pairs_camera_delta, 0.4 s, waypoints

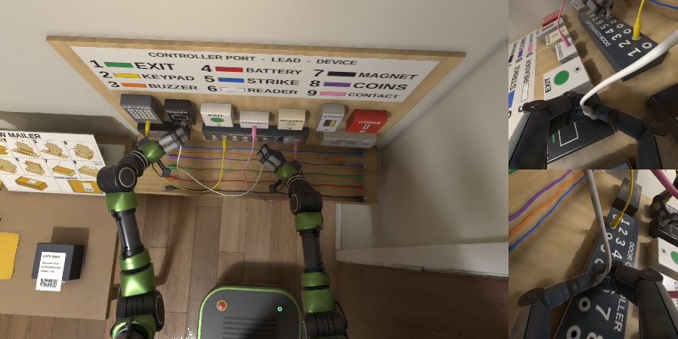R 29 -70 1191, -67 -70 23, -43 12 -89, 0, tips 0 -6 126, 12 6 129, -12 13 132. L -192 -113 1063, 81 -55 21, -36 -17 92, 0, tips 0 7 128, 12 -6 129, -12 -12 130. Base. Camera 1268, -2 -22 -98

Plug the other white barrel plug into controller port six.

R: position x=+1 y=-11 z=+5 rotation rx=-0.2 ry=+0.0 rz=+0.0 thumb thumb_x=+0 thumb_y=+10 thumb_z=-6 index index_x=+0 index_y=-8 index_z=-4 middle middle_x=+0 middle_y=-16 middle_z=-9 | L: position x=+0 y=-11 z=+4 rotation rx=-0.3 ry=+0.0 rz=-0.1 grip=+1 thumb thumb_x=+0 thumb_y=-9 thumb_z=-5 index index_x=+0 index_y=+2 index_z=-1 middle middle_x=+0 middle_y=+17 middle_z=-11 | base forward=+0 left=+0 turn_left=+0.0
